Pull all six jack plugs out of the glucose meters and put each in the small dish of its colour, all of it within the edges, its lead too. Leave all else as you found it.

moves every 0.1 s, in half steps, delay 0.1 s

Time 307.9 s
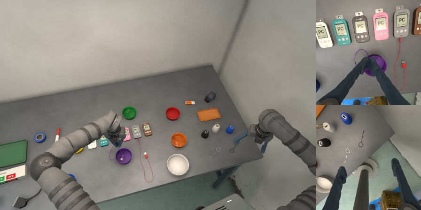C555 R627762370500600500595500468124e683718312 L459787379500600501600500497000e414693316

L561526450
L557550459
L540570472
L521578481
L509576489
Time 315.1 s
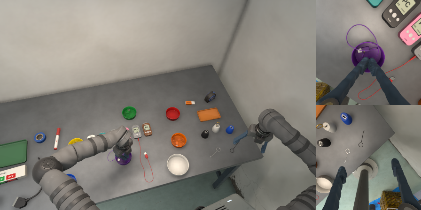C555 R627762370500600500595500468124e683718312 L469803367500600499564501576000e413704317

L500506500
hold
hold
L500498500
L500490500
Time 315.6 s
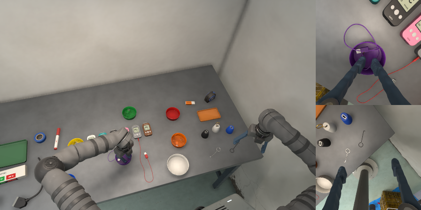C555 R627762370500600500595500468124e683718312 L470804367500600500564501576016e413704317

L500480500
L500466500
L500456500e497472492
L500450500e497468492
L503448499503500503540e499466493
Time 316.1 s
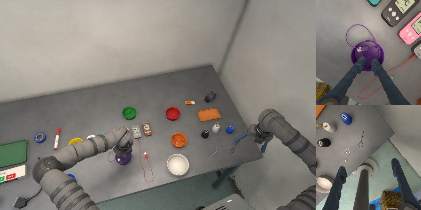C555 R627762370500600500595500468124e683718312 L470798367500600500565500576016e413700315

L512452483514500517540e508458501
L522454470527500533540
L527460462535500541540
L526466465533500540540
L516478478523500527540
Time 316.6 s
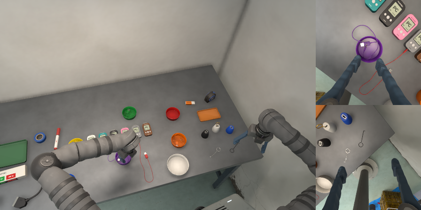C555 R627762370500600500595500468124e683718312 L473788363482597515565500576056e418690319

L508488491512500514540
L502496496503500503540
L500500500500500500526
hold
hold
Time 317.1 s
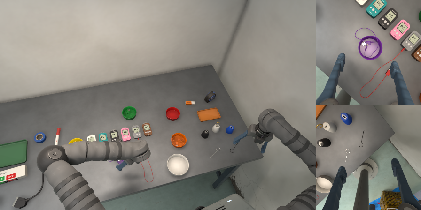C555 R627762370500600500595500468124e683718312 L474786361474594522564500577124e421688321

hold
hold
L480506500500480489460
L460514502499456478460
L435522505496430468460
L423526506494416463460
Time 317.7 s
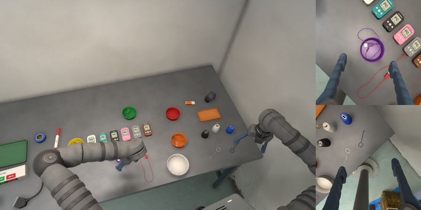C555 R627762370500600500595500468124e683718312 L469788361480596517547495588092e414693315

L416526508492408464460
L417526506491408466460e444544428
L426524505488418471464
L439520505490432478480
L462526503492456488500
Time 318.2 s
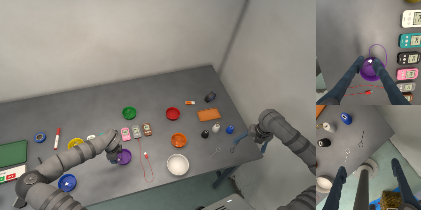C555 R627762370500600500595500468124e683718311 L454793362496600503490497599020e404701303

L481532503496478494500
L496544500
L498548499
L499546497
L500536500500500500483
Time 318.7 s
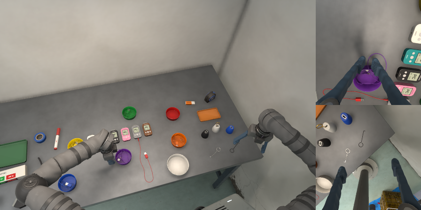C555 R627762370500600500595500468124e683718312 L450801362500600500475500597017e402706301

L500522500
hold
L500504500
hold
hold
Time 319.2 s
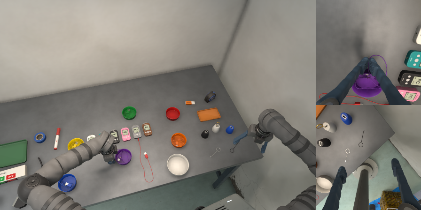C555 R627762370500600500595500468124e683718312 L450805362500600500475500597000e403708302

hold
hold
L502482501500498500500
L504462500500496500500
L510438502502492501500
L516428503500488500500e501466498
